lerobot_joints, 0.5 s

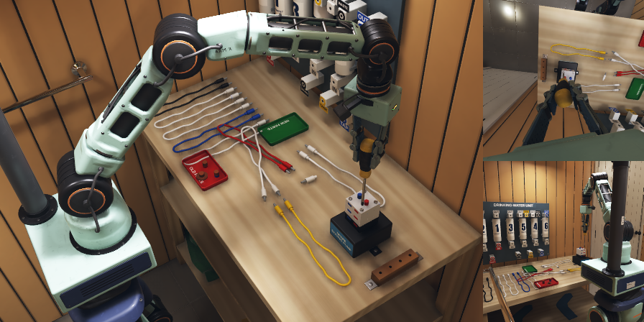R joints 15 37 -13 66 8 78 -49, 575 -222 1167, 0 0 -100, -38 93 0, 28. Torso joints 444. Base. Camera -26 -881 2037, 30 65 -70, 86 -50 -9
{"j1.pos": 14.6, "j2.pos": 36.7, "j3.pos": -13.2, "j4.pos": 66.3, "j5.pos": 8.2, "j6.pos": 77.9, "j7.pos": -49.1, "grip.pos": 20, "t1.pos": 443.8, "forward.pos": 0.0, "left.pos": 0.0, "turn_left.pos": 0.0}

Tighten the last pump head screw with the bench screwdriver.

{"j1.pos": 22.4, "j2.pos": 36.0, "j3.pos": 0.0, "j4.pos": 67.1, "j5.pos": 0.4, "j6.pos": 76.8, "j7.pos": -106.5, "grip.pos": 0, "t1.pos": 443.9, "forward.pos": 0.0, "left.pos": 0.0, "turn_left.pos": 0.0}
